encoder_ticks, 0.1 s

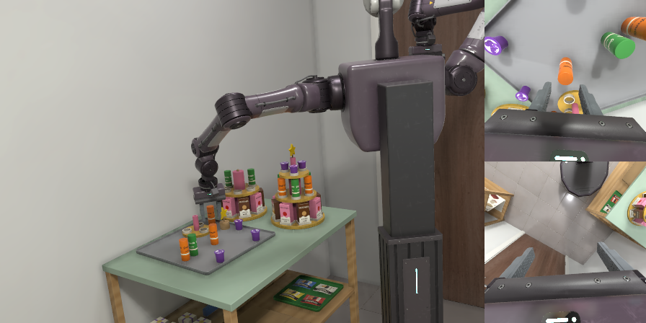R joints -5 144 36 116 -78 58 144, 375 -237 522, 0 0 -100, 0 100 0, 110. L joints 88 120 -118 97 -49 0 78, 215 623 113, 20 4 -98, -22 98 0, 48. Torso joints 837. Base. Camera -1534 467 730, 97 1 -23, -1 -99 -10
1989,3689,2460,3368,1160,2705,3686,110,3054,3413,705,3146,1491,2048,2935,48,837,0,0,2048

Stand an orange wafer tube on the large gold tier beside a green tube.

1990,3689,2461,3369,1160,2705,3686,110,3056,3408,694,3142,1500,2048,2936,48,837,0,0,2048
